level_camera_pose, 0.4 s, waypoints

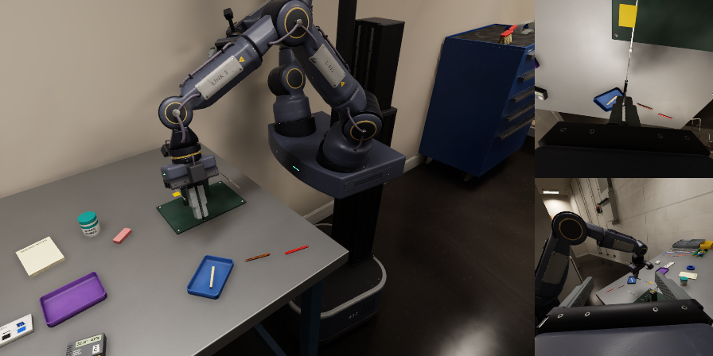R -112 227 1008, -3 7 -100, -99 11 4, 110. L -167 471 598, 16 94 -31, 79 7 61, 5. Camera 570, -2 54 84, 100 4 0
R472557502497507400401511504110 L458618400516594469579507561005

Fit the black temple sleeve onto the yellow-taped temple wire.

L456618403515594469580507560000
